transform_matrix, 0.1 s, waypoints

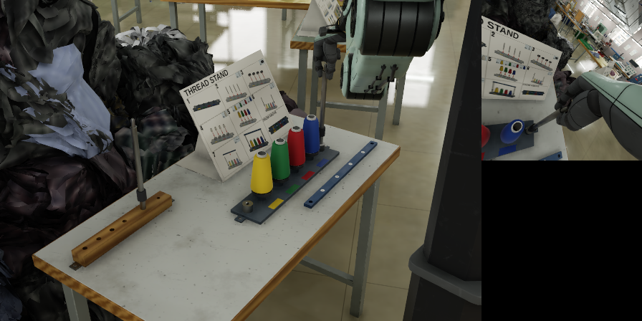R 603 -578 1039, 1 -1 -100, 90 -44 1, 0, tips 12 42 148, 29 66 150, 8 54 84, -14 50 75. Camera -336 761 1695, 60 -62 -51, -72 -69 -1
matrix: 0.444 0.896 0.010 0.603 0.896 -0.444 -0.007 -0.578 -0.002 0.012 -1.000 1.039; gripper: 0.000; thumb: 0.012 0.042 0.148; index: 0.029 0.066 0.150; middle: 0.008 0.054 0.084; ring: -0.014 0.050 0.075

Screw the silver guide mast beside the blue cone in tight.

matrix: 0.444 0.896 0.012 0.603 0.896 -0.444 -0.011 -0.578 -0.005 0.016 -1.000 1.040; thumb: 0.025 0.055 0.144; index: 0.023 0.056 0.145; middle: 0.008 0.054 0.083; ring: -0.014 0.051 0.073
